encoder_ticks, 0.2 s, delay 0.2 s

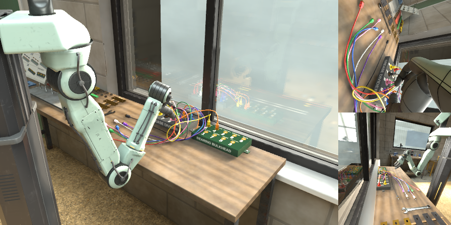R joints -27 10 137 36 -101 -76, 445 315 137, 59 26 -77, -36 93 3, 10, tips 22 36 129, 23 77 130, 8 52 89, -14 48 80. Torso joints 536. Base. Camera 182 -883 742, 19 88 -44, 98 -21 0
1743,2159,3611,2453,900,1187,10,22,36,129,23,77,130,8,52,89,-14,48,80,536,0,0,2048

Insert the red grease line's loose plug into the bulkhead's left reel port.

1529,2147,3674,2231,793,1572,9,22,36,129,23,77,130,7,52,89,-14,48,79,536,0,0,2048
